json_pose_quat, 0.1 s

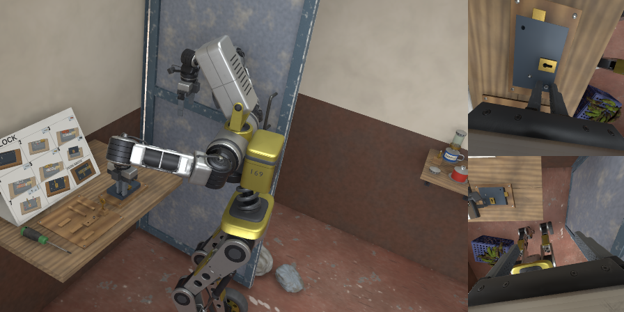R 304 -181 1152, 0 0 -100, 0 -100 0, 110. L 438 98 869, 1 0 -100, -98 22 -1, 16. Base. Camera -237 1425 2005, 16 -83 -53, -95 -27 14
{"right": {"position": [0.304, -0.181, 1.152], "rotation": [0.000, -1.000, 0.001, 0.000], "gripper": 0.110}, "left": {"position": [0.438, 0.098, 0.869], "rotation": [0.002, -0.625, 0.780, -0.003], "gripper": 0.016}, "base": [0.000, 0.000, 0.000]}

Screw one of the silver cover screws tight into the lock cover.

{"left": {"gripper": 0.000}}
